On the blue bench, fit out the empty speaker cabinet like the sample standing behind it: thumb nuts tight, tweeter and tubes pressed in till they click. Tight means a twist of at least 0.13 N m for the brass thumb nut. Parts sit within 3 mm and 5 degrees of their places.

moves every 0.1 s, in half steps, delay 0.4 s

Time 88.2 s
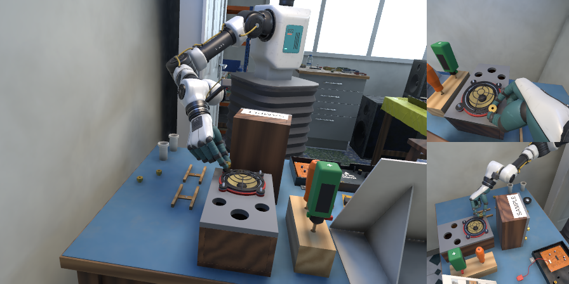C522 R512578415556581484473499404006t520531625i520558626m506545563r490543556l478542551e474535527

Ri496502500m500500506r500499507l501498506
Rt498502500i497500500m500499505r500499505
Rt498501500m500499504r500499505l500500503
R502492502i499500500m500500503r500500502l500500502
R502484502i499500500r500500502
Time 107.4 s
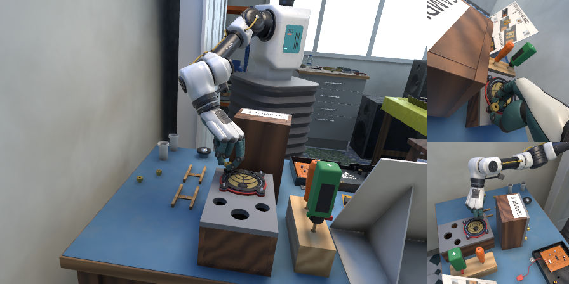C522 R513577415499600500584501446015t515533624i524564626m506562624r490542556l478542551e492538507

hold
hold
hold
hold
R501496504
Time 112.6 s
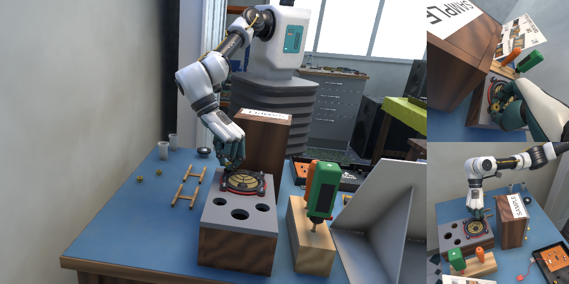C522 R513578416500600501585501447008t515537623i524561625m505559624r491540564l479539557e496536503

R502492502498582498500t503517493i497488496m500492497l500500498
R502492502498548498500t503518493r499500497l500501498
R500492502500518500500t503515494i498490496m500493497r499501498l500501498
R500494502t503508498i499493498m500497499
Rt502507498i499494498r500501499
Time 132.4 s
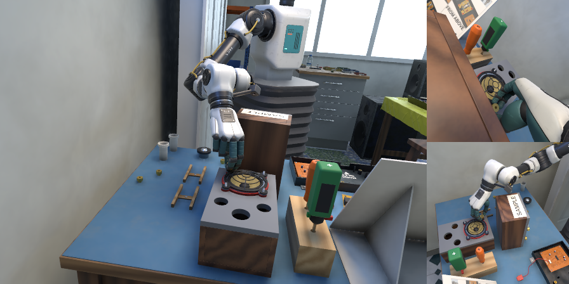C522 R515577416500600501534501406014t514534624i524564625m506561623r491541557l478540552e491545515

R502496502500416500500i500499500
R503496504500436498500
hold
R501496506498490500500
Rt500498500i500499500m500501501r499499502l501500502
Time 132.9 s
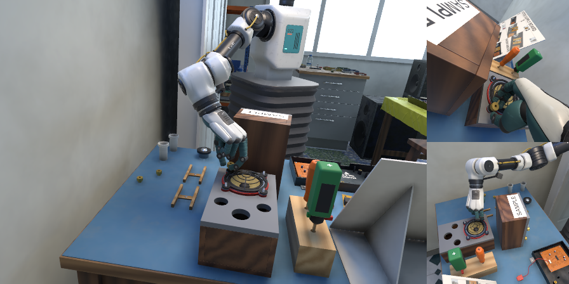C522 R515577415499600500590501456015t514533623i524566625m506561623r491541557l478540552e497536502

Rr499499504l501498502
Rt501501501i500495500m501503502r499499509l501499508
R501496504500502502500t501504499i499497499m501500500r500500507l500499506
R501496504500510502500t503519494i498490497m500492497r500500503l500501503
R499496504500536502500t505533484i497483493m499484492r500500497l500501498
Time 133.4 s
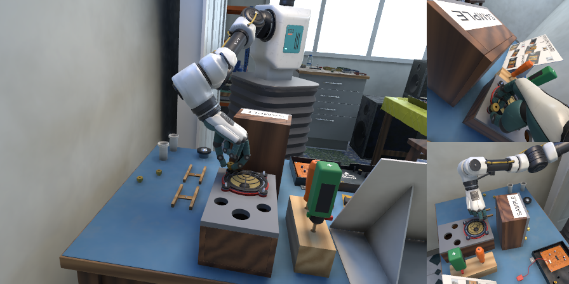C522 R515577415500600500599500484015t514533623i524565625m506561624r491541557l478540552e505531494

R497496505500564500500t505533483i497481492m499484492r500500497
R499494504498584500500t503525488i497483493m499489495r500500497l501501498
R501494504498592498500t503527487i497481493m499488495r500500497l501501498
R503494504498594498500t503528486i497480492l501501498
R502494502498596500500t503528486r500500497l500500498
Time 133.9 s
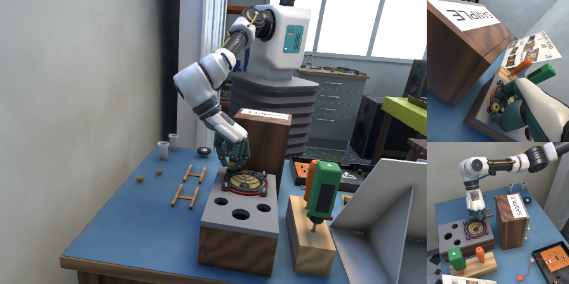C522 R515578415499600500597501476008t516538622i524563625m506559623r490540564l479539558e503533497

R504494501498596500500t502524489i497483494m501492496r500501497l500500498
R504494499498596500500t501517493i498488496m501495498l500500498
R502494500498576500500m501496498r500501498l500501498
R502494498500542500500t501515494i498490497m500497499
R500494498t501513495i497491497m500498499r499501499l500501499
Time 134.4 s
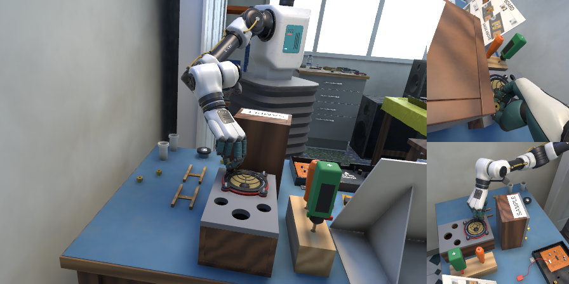C522 R515578416500600501556501417006t516539622i524562625m505557623r490540560l479541554e489541513

R500494498t501511496m500499499
Rt501510497i498493498m501499500r499501499
Rt501507498i499495499
R500494500498498502500t500503499i500498499m500499500
R500496500500488502500t500499500i500501500m499501500r500499500
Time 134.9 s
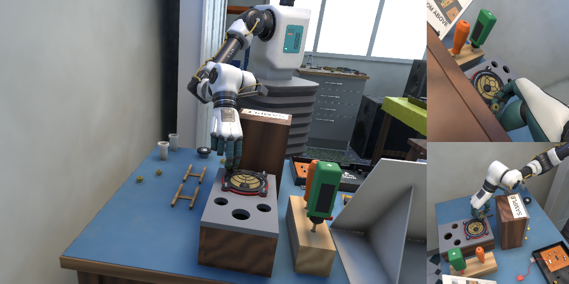C522 R515577416500600500509500400008t515537623i525561625m506558624r490541557l478541552e495549516

R498496500500456502500t500498500i500503500m499503500
R498496500500426500500
R498496500500408500500
R500496500500404498500
R500496500500404500500t500499500i500499500r500500501l500499501
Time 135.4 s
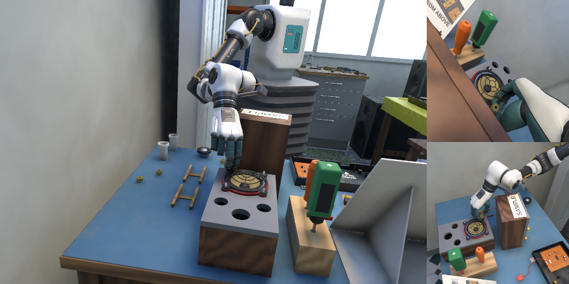C522 R515577416500600500514500401011t515535624i524563625m505559624r490541556l478542551e495549516

R500496500500404500500
R502496502500408500500i500498499
R502496502500414500500t500499500
R503494504500434500500i499497499
R503494506500464500500
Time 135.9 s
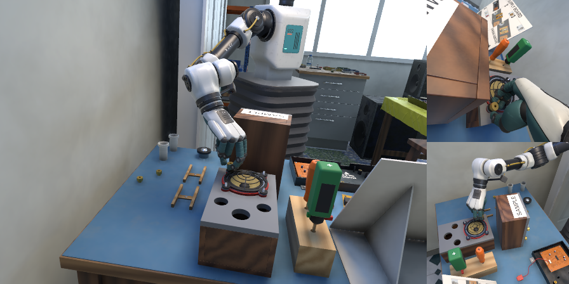C522 R514577415499600500577501436015t515534623i525566626m505561624r490541557l478541552e491539510

R501494506500488500500
hold
hold
R501496504500502500500t500502501i499500500m501503501r500499509l501498507
R503496504500510500500t501509498i499495499m501497499r500499508
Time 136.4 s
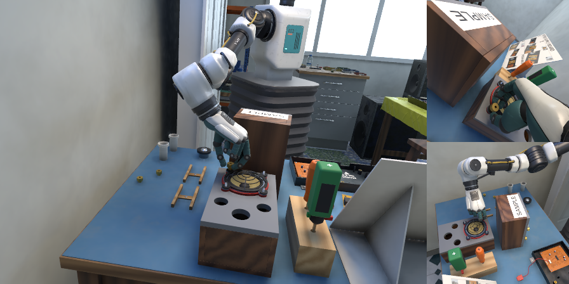C522 R515577415500600500599500484015t515533623i524564625m505561624r490541557l478541552e505531494

R501496504500536502500t503524491i498487496m500489496r500500504l501499504
R501496506500562502500t505535481i498480493m499482492r500501498l501501498
R502496508498584500500t504528486i498484494m499487494r500500497
R503494507498592498500t506529485i497480492m500489495r500500497
R507494507498594498500i495479492m501492497r500500497l500500498
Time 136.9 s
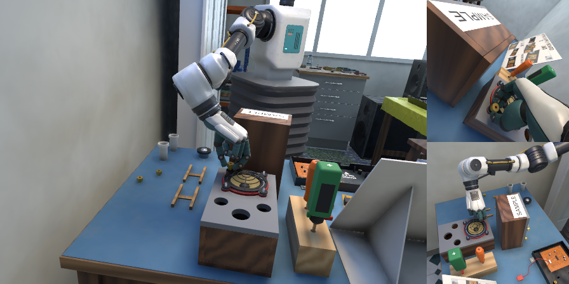C522 R515577415500600500598500480011t515536623i523563625m506561624r490540565l479539558e505531495

R507494505500594498500t507524489i496482494m501495499l500500498
R509494502498594500500t507518492i496485495m500498500r500501497l500500498
R509494502498596500500t507513495i497487496m500502501r500501497l500501498
R508494500498576500500t506508497i496490497m500504501l500501498
R506494499498542500500t506505499i497492498m501505502r500501498l500501498
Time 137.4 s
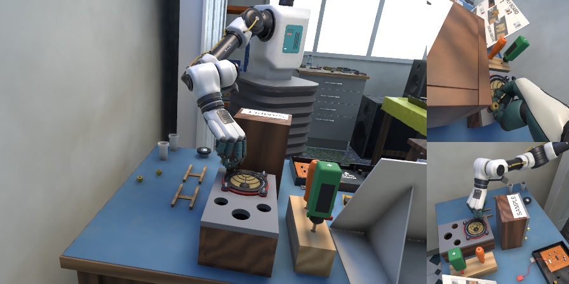C522 R514578416500600500562501422002t512541622i525563625m506553622r490540560l479540555e490540511

Rt505502500i497493498m501506503
Rt504501500i499494499m501506503r500502499
Ri499495499r500501501l500500501
Rt502502499i500497499m500501500r500500501
R502498502500498500500t500501500i500500499m500498499r500499500l500500501
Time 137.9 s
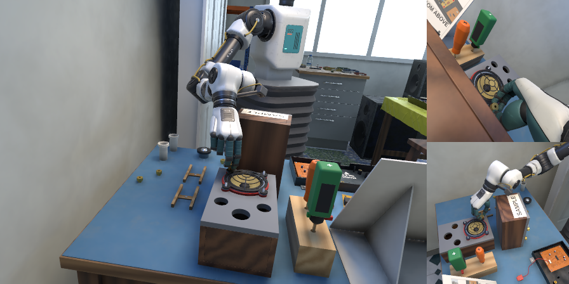C522 R515577416500600500509500400006t514538623i524563626m506555623r490541557l478541552e494549517

R502498502500488500500t499500500i500502500m500499499l500500499
R502498502502458500500t500498500i500504500m500502499
R500496502502426500500t501498499i500504500
R498496502500408500500t501498500i500502500
R498496500498406500500i500499500
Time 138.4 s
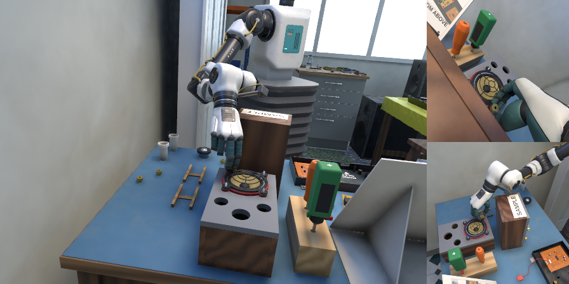C522 R515577416500600500510500401011t514535624i524562625m506560625r490542557l478541552e495549516

R498496500500406500500t500498500m500501500r500500501l501500501
R500496500500404500500
R502496500500406500500t500499500
R502496502500414500500
R505494503500434500500i499498500
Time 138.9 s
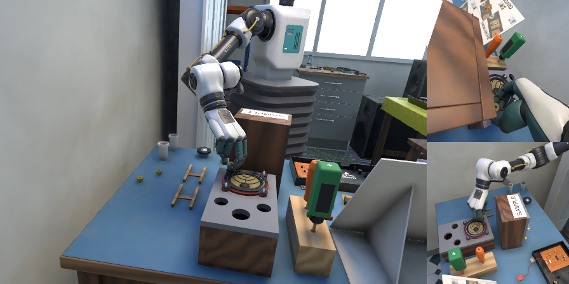C522 R515577416499600500566500425016t514532624i524565625m506562624r490542556l478541551e490541512

R503494506500464500500
hold
Rm500501501r500499504l500500502
Rt500499501l500500503
Rr500499504
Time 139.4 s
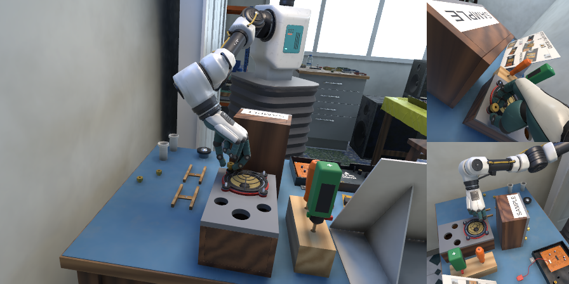C522 R515577415500600500598500482017t514531624i524564626m506563624r490542557l478541552e504532496

Rt501500500r500500504l501498505
R503496504t501505499i500496499m500497499r500500505l501498505
R503496504500504500500t503520493i499489496m500491496r500500502l501499502
R503496504500522500500t504533485i498482493m499484492r500501498l500501498
R501496504500550500500t505538479i497479491m499481490r500500497l500500497
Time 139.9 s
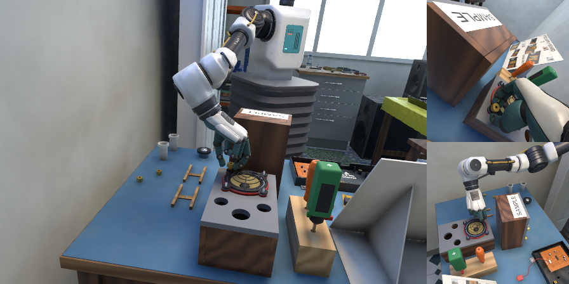C522 R515577415500600500599500484019t514530625i523564626m506564625r490540562l478541555e505531494

R501494504498574500500t504533482i497481492m499486493r500500497l500500498
R503494506498588500500t505532483m499486493r499500497l500500498
R503494506498596500500t505530484i496483493m497486493l501501498
R505494503498598500500t504522490i496486495m499489495r500500497l501501498
R505494503500598498500t504517493i497490497m499492497r500501497l500501498
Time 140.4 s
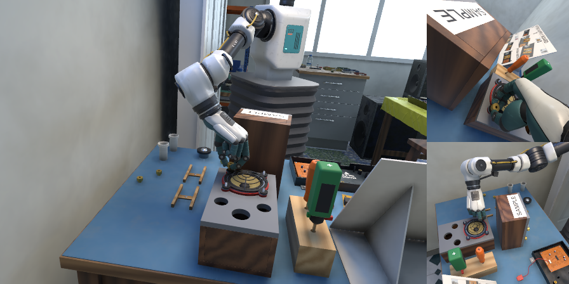C522 R515578415499600501593501464007t515538622i525560624m508559623r491541562l479540556e501534498

R504494501500598498500m500493497l500500498
R504494501500590498500t504516493m500493497r500501497l500500498
R504494499498558500500t503514495i497491497m500495498l500501498
Rt503513495m500496498r500501498
R502494500i498492497
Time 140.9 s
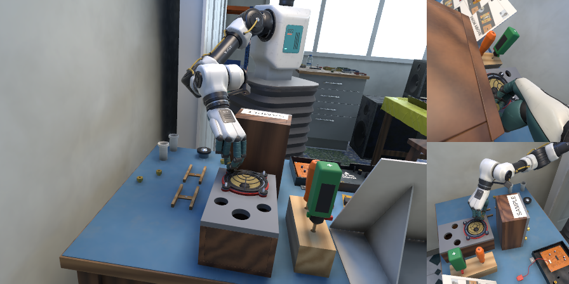C522 R515577416500600500542500409007t515537623i524561625m506559624r490541558l479541553e490543514

hold
Rt503513496
R502494500502498500500t501506498i499497499m500498499
R502494500502496500500t500499500i499501500m500501500
R500496502502470500500t500498500i500503500m500503500
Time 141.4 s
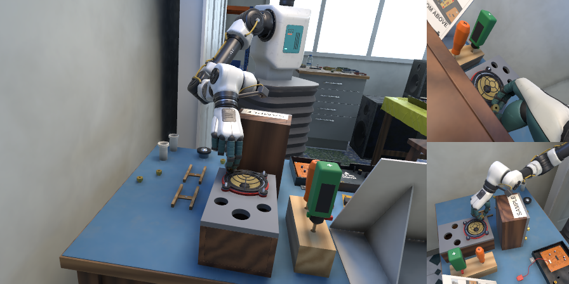C522 R516577416500600499509499400008t515536623i524560625m506559624r490542556l478542551e495549517

R500496502500436502500
R498496502500412500500
R500496500500404500500
R498498500500402500500i500499500
R500498500500402500500m500499500
R500496502500406500500
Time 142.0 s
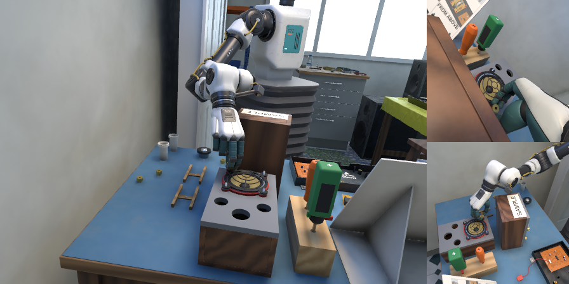C522 R516577416500600500527500404014t515533623i524563625m506561624r490542556l478542551e492546516

R502496502500412500500i499498500
R503494504500426500500
R503494504500456500500
R501496506500482500500
hold
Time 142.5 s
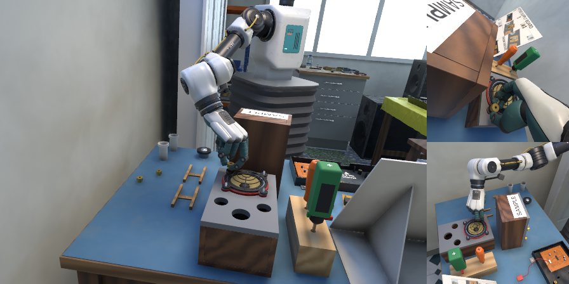C522 R515577415499600500587501451014t515533623i524563625m506561624r490542556l478542551e496537504

Ri500499499
hold
hold
hold
R501494504i500498500
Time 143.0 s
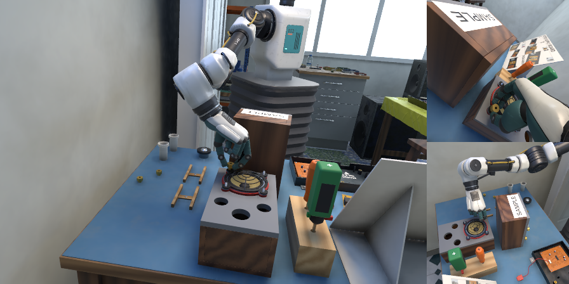C522 R516577415500600500599500484013t515533623i523563625m506561624r490542556l478542551e505531494

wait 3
R499496506500502500500t500498501i500499500m500502501r500498510l501497509
R499496504500510500500t502514496i499492498m500495499r500498509l501497507
R499496504500534500500t503525490i498487495m500490495r500499504l501499504
R499496504500562502500t504528487i498485494m499487494r500500497l500500498
R502496508498580500500t503525489i498485494r500500497l501500497
R503494507498590500500t504526488i497483494m499488495r500500497l500501498
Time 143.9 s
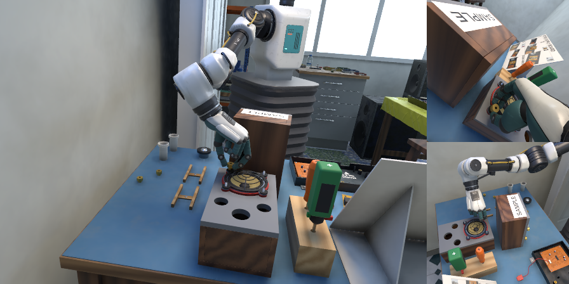C522 R515577415500600500599500483014t515533623i523563625m506561624r490542557l478541552e505531494

R505494505498594498500t506527486i496481492m500490495r500500497l501501498
R505494505500598500500t507529486i496479492m500487495l500501498
R507494503500598500500t506525488i496480492m501490495r500501497l500501498
R507494503498590500500t506522491i497484495m501492497l500501498
R506494501498560498500t506517493i496487496m501496498
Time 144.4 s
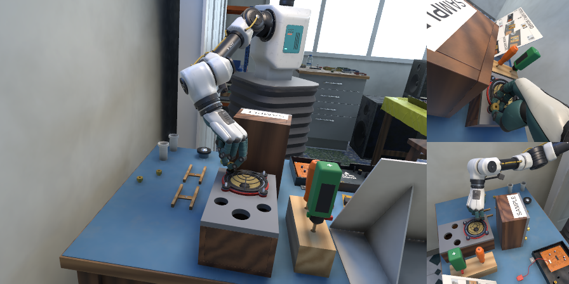C522 R515577416499600500580501440006t513539622i525562625m505557623r490540560l479539555e492539508

Rt504512496i498489497m500499500r499501499l500501499
Rt503507498i498491498m500502501
Rt502505499i498492498m501503502r499501499
Rt502503499i499494498m501504501
Rt501502499i499497499m500501500
